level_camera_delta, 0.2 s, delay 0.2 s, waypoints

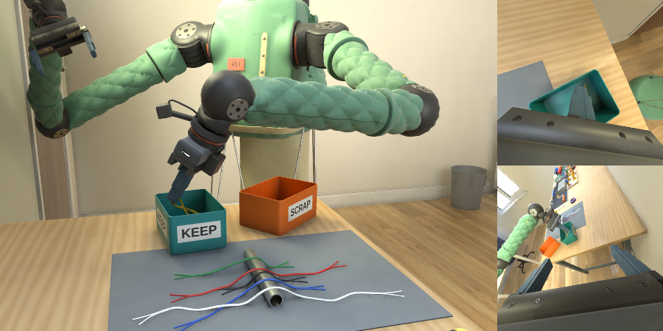R -410 46 1112, 43 55 -72, -90 33 -28, 110. L -133 271 831, -47 86 17, 33 0 94, 0. Camera 352, 0 25 97, 100 0 0

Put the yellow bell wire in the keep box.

R500500500500500500500 L507545497497500492501
